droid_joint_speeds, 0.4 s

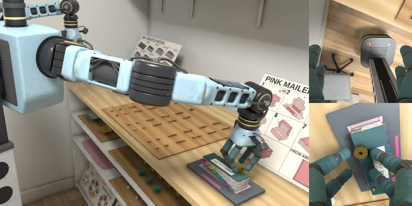R joints 73 96 -87 75 101 -76 -168, 345 -633 66, 4 7 -100, -81 58 1, 27, tips 18 -22 131, 19 21 131, -19 22 131, -19 -21 131. L joints 109 59 -92 115 -75 99 -34, 415 223 237, 0 0 -100, 0 -100 0, 112, tips 19 66 131, 19 -66 131, -19 -66 131, -19 66 131. Torso joints 662. Base. Camera -401 -877 538, 74 56 -36, 62 -79 4

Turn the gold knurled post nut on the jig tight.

[0.01, 0.00, 0.01, 0.00, -0.01, -0.02, 0.01, 0.86, 0.000, 0.019, 0.001, 0.000, -0.017, 0.001, 0.000, -0.018, 0.000, 0.000, 0.015, 0.001, 0.00, 0.00, 0.00, 0.00, 0.00, 0.00, 0.00, 0.00, 0.000, 0.000, 0.000, 0.000, 0.000, 0.000, 0.000, 0.000, 0.000, 0.000, 0.000, 0.000, 0.000, 0.000, 0.000, 0.000]
